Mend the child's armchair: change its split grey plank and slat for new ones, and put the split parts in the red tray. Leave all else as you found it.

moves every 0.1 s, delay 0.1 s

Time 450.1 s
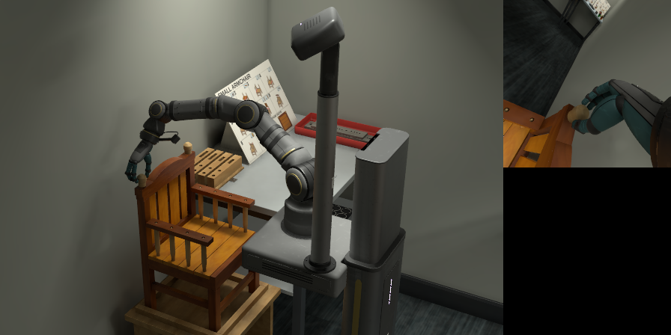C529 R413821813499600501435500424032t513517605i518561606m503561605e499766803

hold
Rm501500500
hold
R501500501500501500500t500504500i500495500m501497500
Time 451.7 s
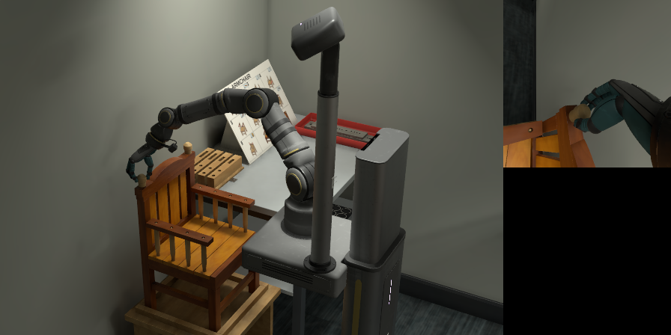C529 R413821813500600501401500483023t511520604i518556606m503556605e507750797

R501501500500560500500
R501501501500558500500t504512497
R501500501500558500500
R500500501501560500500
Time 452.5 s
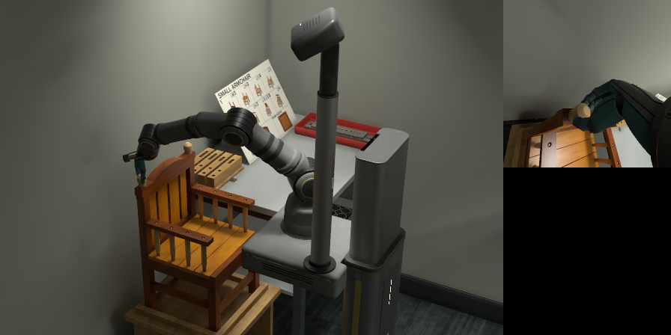C529 R413821814499600499474501597023t513520604i518557606m503555605e492750756

R500499499501543500500
hold
hold
hold
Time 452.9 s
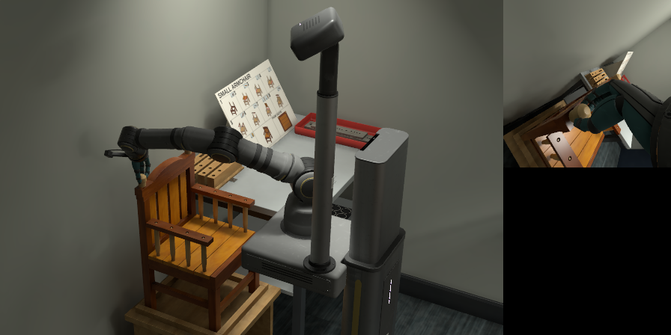C529 R413821814499600500521500598023t512520604i518556606m503556605e483763756

R501499499500498499500t502510498i500491498
R500499500500493499500t501504499i500497499m500499499
R500499500500475500500t500499500i500501500m500501500
R500499500500455500500m500501500
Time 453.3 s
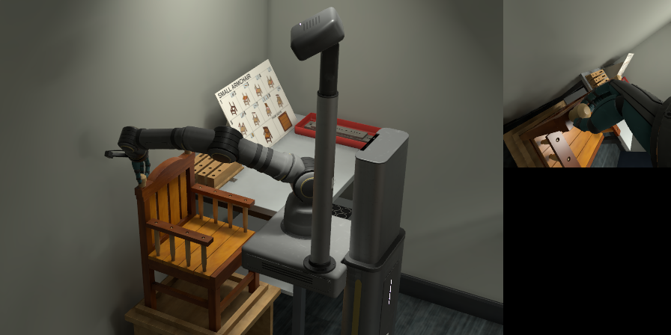C529 R413822814500600500517500599024t512520604i518557606m503556605e483763756

R501499500500441500500t499498500i500502500m500502500
R502500500500437500500t499498500i500502500m500502500
R501501500500437500500t500497500i500502500m500503500
R501501500500438500500t500499500i500502500m500502500
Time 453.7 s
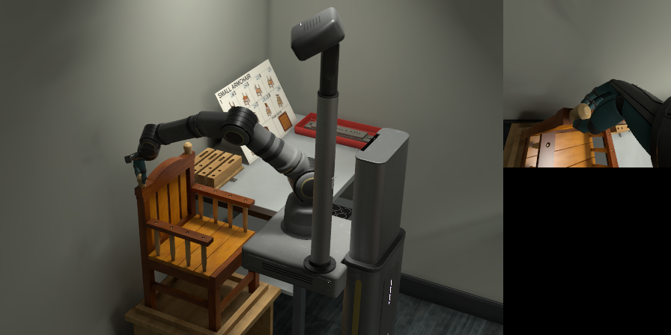C529 R413822813500600500450500587029t511518604i518560606m503558605e492749756

R500500501500440500500
R500498502500441500500
R500497502500440500500
R500496501499438501500i500501500
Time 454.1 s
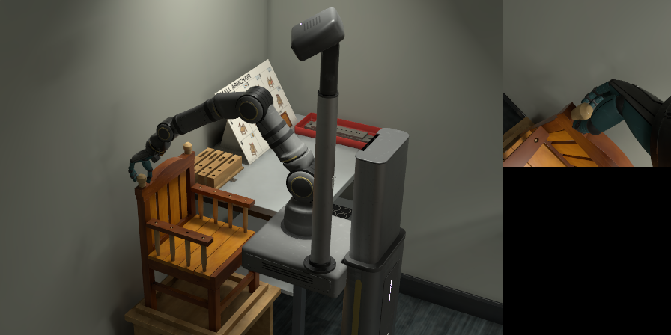C529 R414822813502600501405501531031t512517604i518561606m503560605e503742776

R500496502498436501500t501501500i500500499
R500496502497436501500
R500498503498439501500
R500499502498443500500
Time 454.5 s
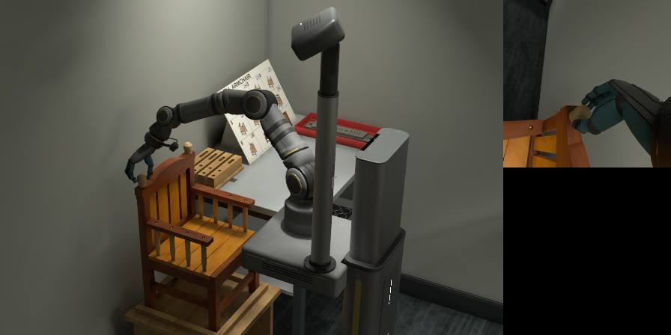C529 R413821813500600502410501455031t512517604i518561605m503560605e506751798

R501500502499452500500
R501501501499469499500
hold
Rt500501500
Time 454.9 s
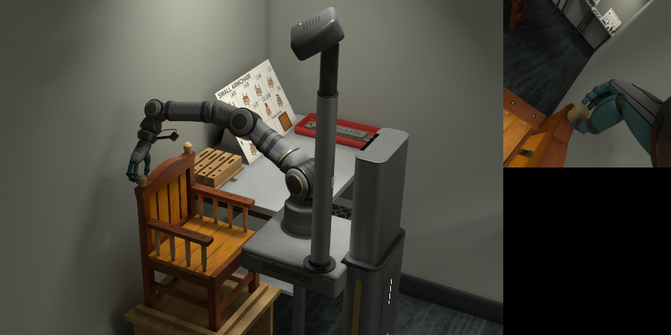C529 R413821813499600501445501417031t513517605i518561605m503560605e496769802

hold
hold
R501500501500501500500t500504500i500497500m501496500
R501500501500502500500t500505500i500496500m501495500
R501500501500504500500t500501500i500496500
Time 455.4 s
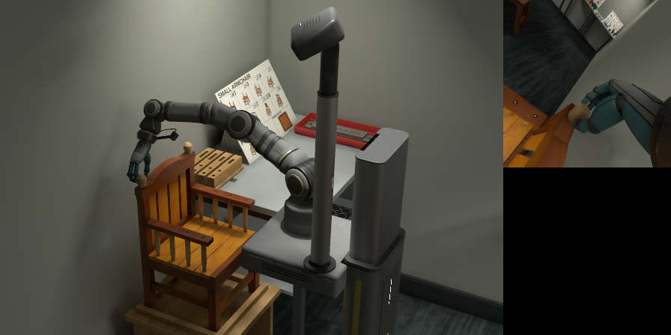C529 R413821814500600501445501416028t513519605i518560605m503558605e495771802

R501500500499505500500t500499500i500496500m500495500
R501500500499508500500t500504499i500499500m500499500
R501499501500514500500t501510498i500497499m500499499
R500499501500530500500t501515497i499495499m500498499
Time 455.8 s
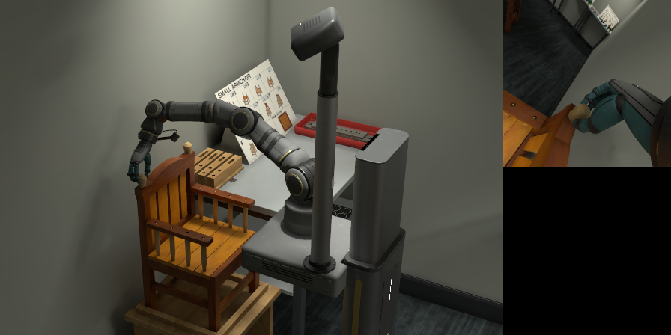C529 R413822813500600500439500421025t512519605i518558605m503556606e497769803

R500499500500546500500t502513497m500496498
R501499500500557501500i499494498
R501500500500561501500
R501501500500562500500
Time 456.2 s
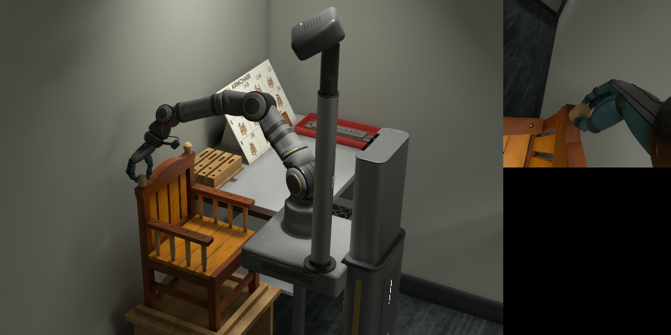C529 R413822814500600501407500464023t512521604i518557605m503556605e506754800

R500501500500561500500
R500500500500559500500
R500500500500558500500
R500500500501558500500
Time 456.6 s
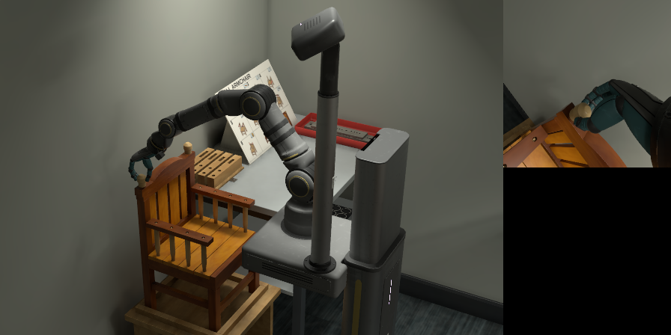C529 R414822814500600499407501537023t512522604i518558605m503557605e505742782

R500499501501560500500
R500498501502561500500
R499498501502562500500
R499498501502562499500
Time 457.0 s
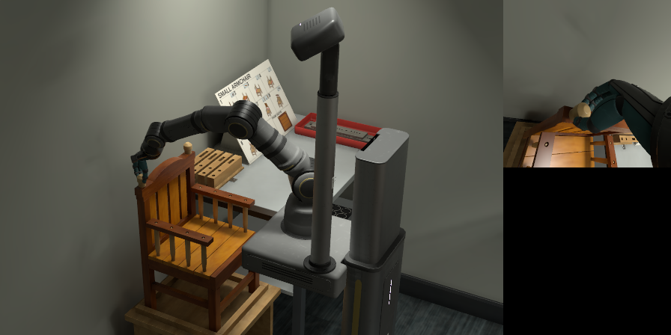C529 R414822814499600498455501589023t513522604i518558605m503556605e495746760

R499498501501561499500
R500499500501545499500
hold
R501499500501507500500
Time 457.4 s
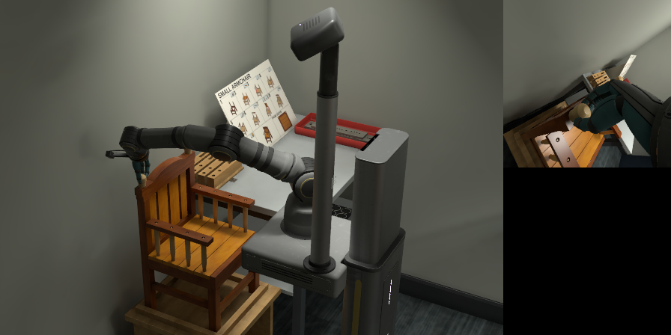C529 R413822814499600500519500598023t512521604i518557605m503556605e483762756

hold
hold
R500499501500498500500t501510498i500495499
R500499501500493500500t501504500i500498500m500499500
R500499501500475500500t500499500i500501500m500501500
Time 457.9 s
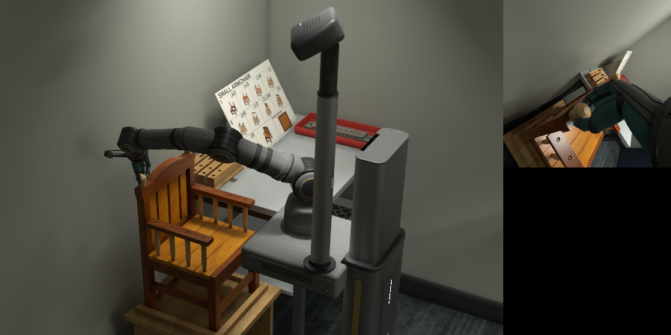C529 R413822814499600501522500598023t512521604i518557605m503556605e483763757

R500499501500455499500t500499500i500501500
R501499501500441499500t500499500i500502500m500502500
R502500500500436499500i500502500
R502501500499436500500i500501500
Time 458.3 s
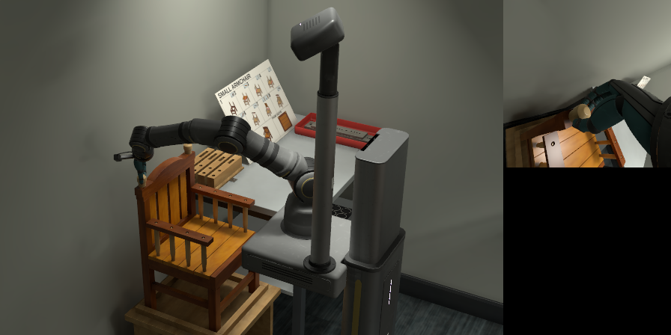C529 R413822814500600500478500598027t513518605i518559605m503557605e489753755

R501501500499438500500i500499500
R500499501500440501500t500499500m500501500
R500498501500442501500i500498500
R500497500500441501500i500497500
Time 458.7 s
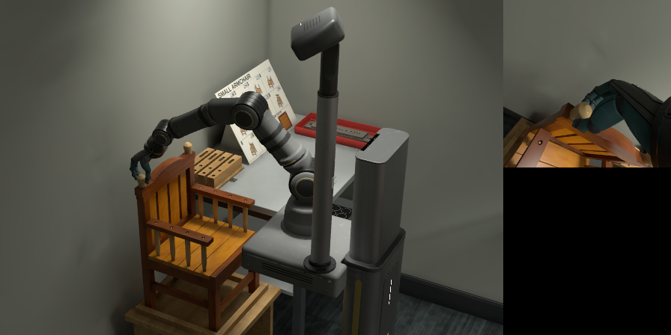C529 R414823813501600500417501555029t513518605i518560605m503559605e501742771

R500497500499439500500
R499496501499437501500i500497499
R499496502498436501500
R500497502498438501500i500498499
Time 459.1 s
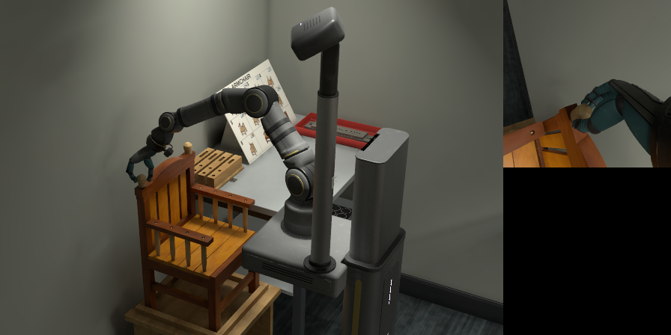C529 R413822813501600502401502485029t512518605i518558605m503559605e507747793

R500499502498442500500
R501500502498450500500i500501500
R502501501499467500500
hold
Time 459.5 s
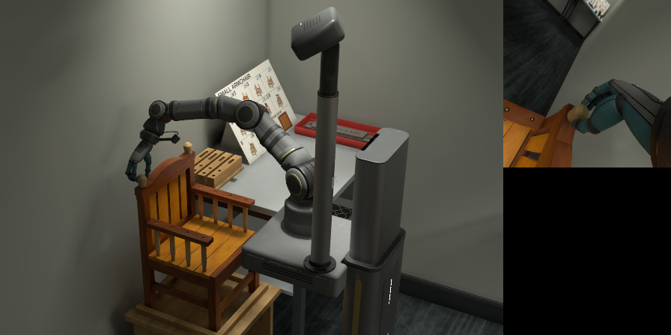C529 R413821814499600501435501424029t513517605i518557604m503559605e499766803

hold
hold
Ri500500501
Rt500505500i500503501m500497500
R500500501500501500500t500506500m500495500
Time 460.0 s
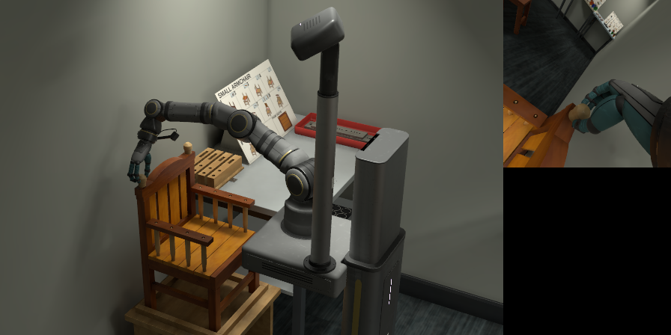C529 R413821814499600501446500416030t513517605i518559605m503559605e495771802

R500500501500502500500t500506500
R500500500500504500500t500502499i500499500m501500500
R500500500500505500500t500506498i500496499m500499499
R501500500500509500500t501510497i500494499m500498499
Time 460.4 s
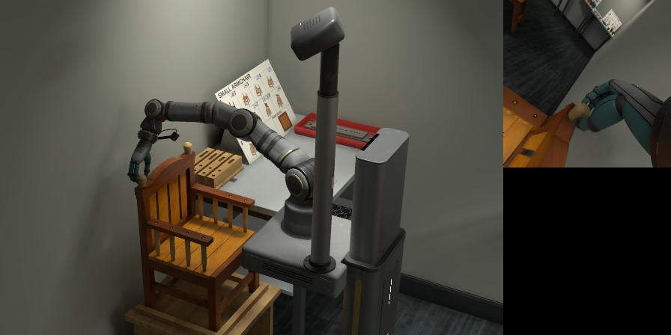C529 R413822814499600501443500418026t513520605i518561605m503557605e496770803

R500499500499515500500t501512497i500494499m500497499
R500499500500531500500t501509498i500496499
R500499499500547500500
R501499499500558500500
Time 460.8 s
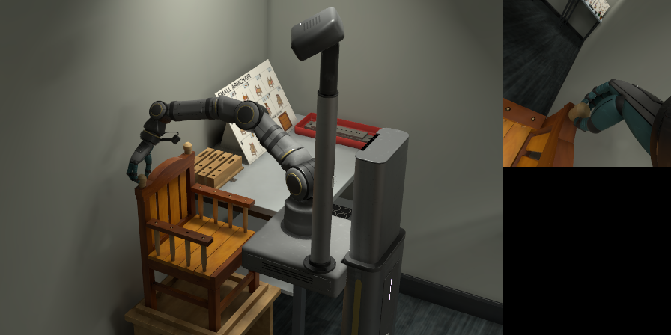C529 R413822814500600501425500434024t512521604i518558605m503556605e501764803

R501500499500561501500t502510498
R500500500500562501500t503511498i499496500m500497499
R500500500500561500500t504512497i499495499
R500500500500560500500i499494499m500496499
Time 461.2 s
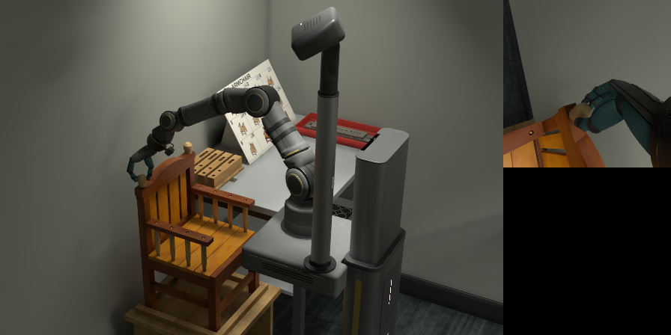C529 R414822814500600500400500503024t512522604i518559605m503557605e508746793

R500500500500558501500
R499500500501558501500
R499499500501560500500
R499498501502561500500
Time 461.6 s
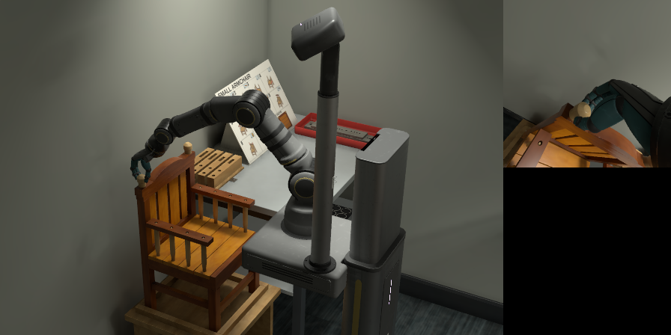C529 R414822814500600499426501568023t513522604i518559605m503556605e501742770

R498498501502562500500t501510498
R498498501502562500500
R499498501501560499500
R500499500501543499500
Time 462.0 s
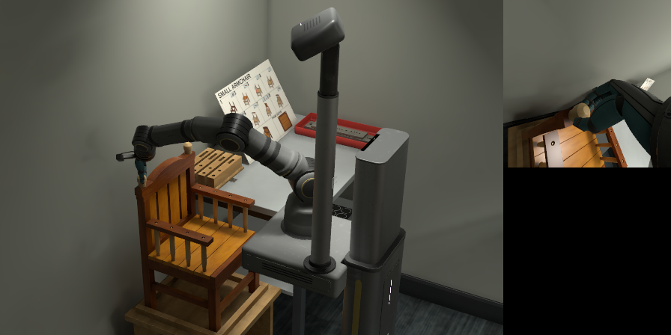C529 R414822814499600499493501600024t512521605i517558605m503555605e489753755

R500499500501523499500t503513497i500496499m500498499
hold
hold
hold
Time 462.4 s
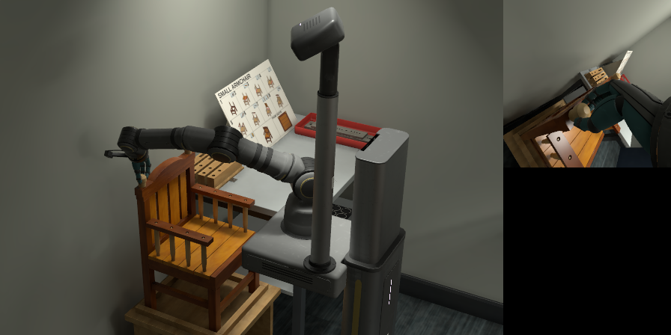C529 R414822813499600500522500598024t512521605i518558605m503556605e483763757

R500499501500497500500t502507499i500497500m500499500
R500499501500492500500t500501500i500499500m500499500
R500499501500474499500t500499500i500501500m500501500
R500499501500455499500t500499500i500502500m500502500
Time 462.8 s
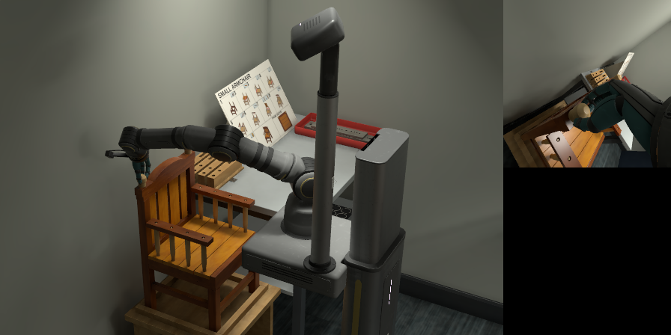C529 R414822814499600500517500599025t512520605i518558605m503556605e483762757

R500499500500441499500t500499500i500503500m500503500
R501500500500437500500t500499500i500502500
R501501500500437500500i500499500
R501500500500438500500t500499500m500502500
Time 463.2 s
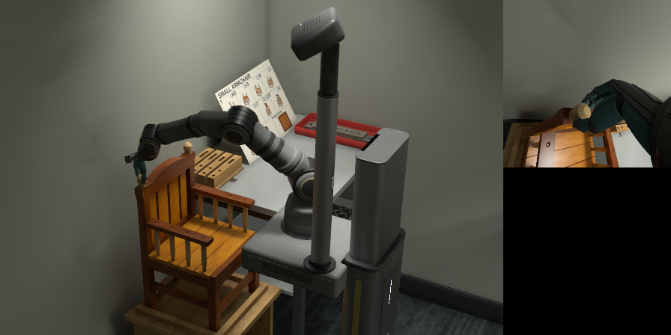C529 R414822814500600500451500587029t512518605i518561605m503559605e493749757

R500499500500440500500i500499500
R500498501500441501500
R500497501500441501500
R499496501499439501500
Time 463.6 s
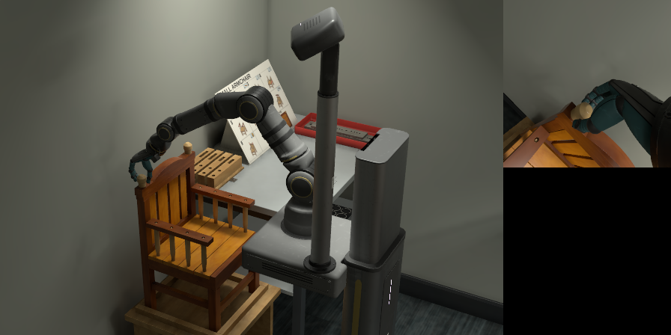C529 R414823813501600501405501532031t512518605i518560605m503560605e503742777

R499496501499437501500
R499496502498435501500
R500498502498438501500
R500498502498442500500i500501500m501500500
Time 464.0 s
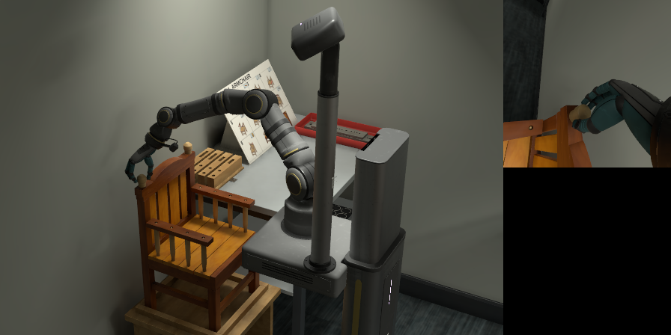C529 R413821813500600502410501457030t512517605i518560605m503561605e507751798

R501500502499450500500
R501501502499467500500t500501500
R502501501
hold
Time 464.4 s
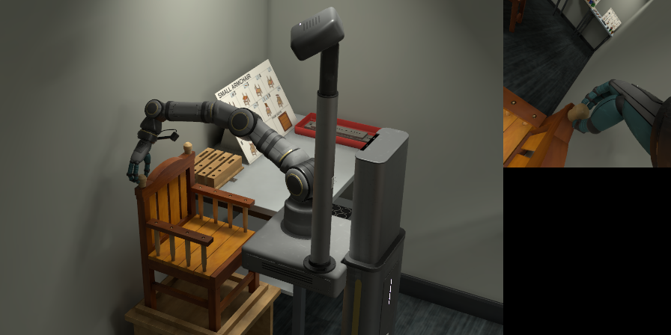C529 R413822814499600501445500417031t512518605i518561605m504561605e496770803

hold
hold
Rt500505500i500497500m500497500
R500500500500502500500t500507500i500495500m500495500
R500501500500504500500
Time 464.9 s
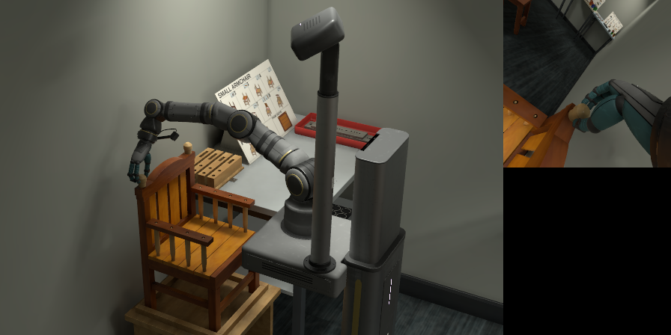C529 R413821814499600500446500416027t512520605i518559605m504559605e495771802

R500500500500505500500t500501499i500501500m500495500
R501500500500508500500t501505499i500498500m500499500
R500500501500514500500t501510498i500496499m500499499
R500500501500530500500t502515496i500492498m500498498
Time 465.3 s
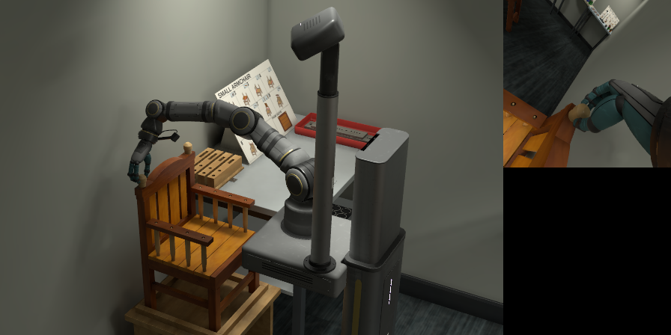C529 R413822814499600501439500420025t512520605i518558606m504557606e497769803

R500500500500546500500t502512498i500494499m500497499
R501500499500557500500
R501500499500561500500i499494499
R500501500500561500500t503513497i499493498m500497499
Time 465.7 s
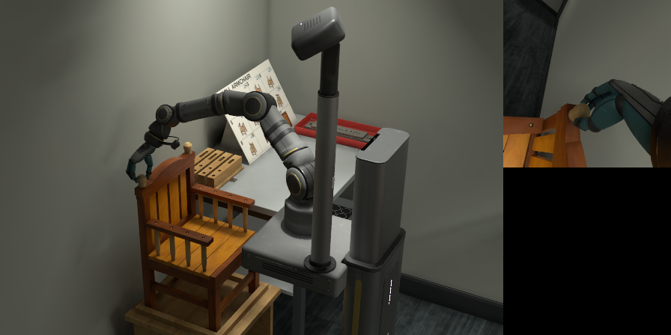C529 R413822814500600501407501464023t511521605i519558606m504557605e506755801

R500501500500561501500t504514497i499492498
R500501500500560501500m500496499
R500501500500558501500t504514496
R500501500500558500500
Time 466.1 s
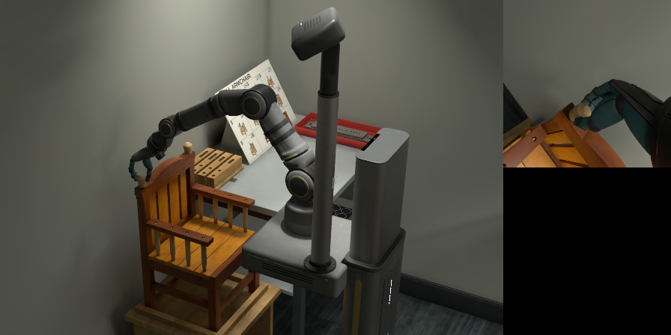C529 R414822814500600500407500537023t512522605i518558606m503557605e505742782

R499500501501560500500
R499499501502562500500
R499499501502562500500
R499499501502562499500
